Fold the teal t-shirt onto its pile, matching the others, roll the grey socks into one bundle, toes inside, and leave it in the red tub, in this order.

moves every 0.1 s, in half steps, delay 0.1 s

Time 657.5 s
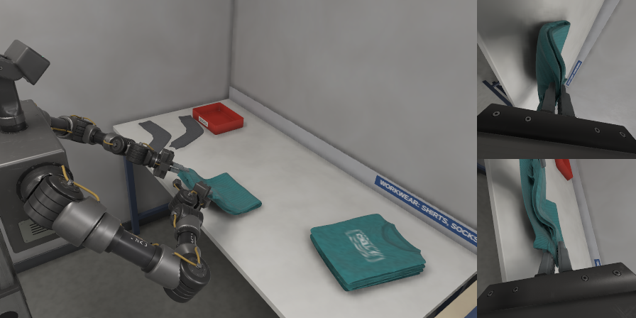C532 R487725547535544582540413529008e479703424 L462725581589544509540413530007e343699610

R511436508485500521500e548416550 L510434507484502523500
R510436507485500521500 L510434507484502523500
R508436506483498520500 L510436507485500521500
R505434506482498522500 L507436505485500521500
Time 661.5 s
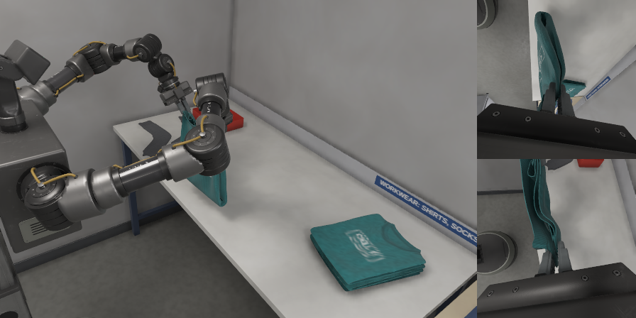C532 R489666548495585553577469556008e490621452 L464665582549585480577469556006e372620610

R465498473e502484477 L466498476498500503500e478486507
R455498466497500505500e501482471 L456498469497500505500e476490510
R450498463497498505500e499480470 L450498463497502505500e471482509
R449500462495498507500 L449500462495502507500e470482508
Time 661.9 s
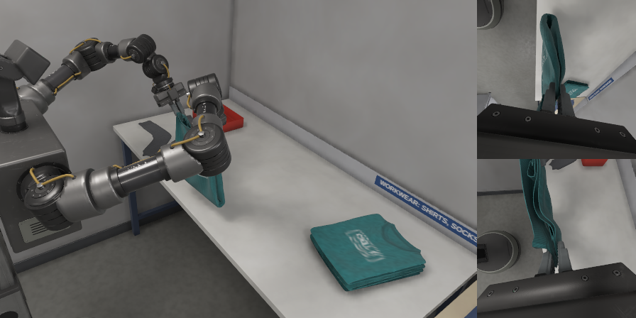C532 R483665543494585552578472556008e490617447 L458666577547585479577472557006e368618611

R449500462495500507500 L449500462495500507500
R449500462495500507500 L448498463495500507500
R450500463495500507500 L448500463495500507500
R448500463495500507500 L449500462495500507500
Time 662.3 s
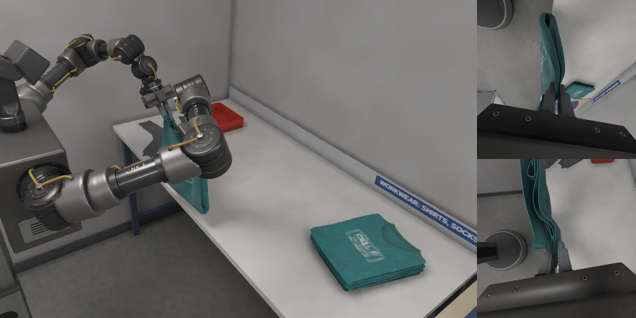C532 R472665535491586549579476557008e490616442 L447665570544587476578476558006e362615613

R449498464495500507500 L450500463495500507500
R454500465495498507500 L454500465497502505500
R460500470497498505500 L459498471497502505500
R471500479 L471500479
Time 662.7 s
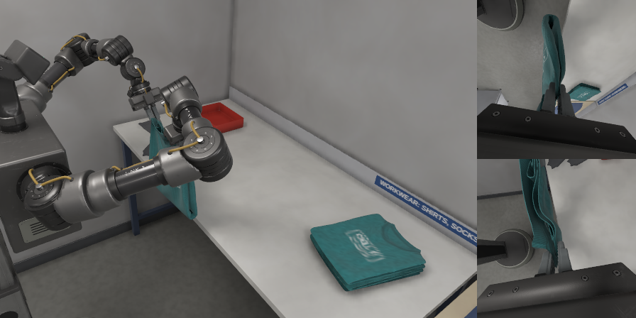C532 R462665528487587547579481558008e491616438 L437666562541587474579480558006e359615615

R482500487498500503500 L484500489498500503500
R492500494 L492500494
hold
hold
